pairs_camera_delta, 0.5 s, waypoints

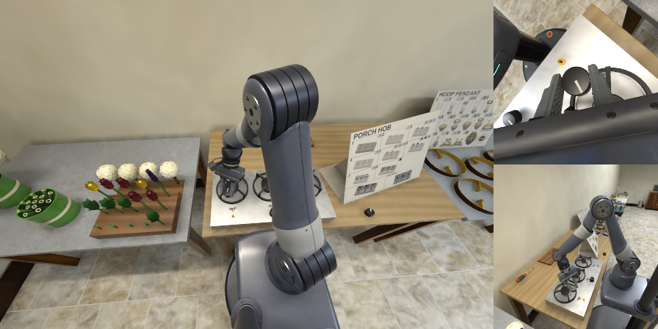R -80 113 674, -15 91 40, -87 -31 38, 34. Base. Camera 778, 0 -59 -81

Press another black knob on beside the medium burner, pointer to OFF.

position x=+18 y=+85 z=-16 rotation rx=-6.7 ry=-16.6 rz=-6.8 grip=-34 | base forward=+0 left=+0 turn_left=+0.0
